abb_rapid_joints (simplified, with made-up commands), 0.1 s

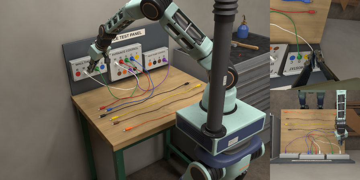R joints -54 38 -37 93 42 24 -24, 649 301 202, 54 20 -82, -34 94 0, 4. Torso joints 407. Base. Camera -622 742 785, 77 -42 -48, -51 -86 -6
MoveAbsJ [-54.0,38.0,-37.4,92.8,42.3,24.4,-24.0], v10, fine, tool0;
g_MoveTo 4.1;
Set_torso [407.0];
Set_base [0.0,0.0,0.0];

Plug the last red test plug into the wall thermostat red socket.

MoveAbsJ [-46.0,32.6,-27.2,97.6,43.9,22.5,-38.2], v500, fine, tool0;
g_MoveTo 6.5;
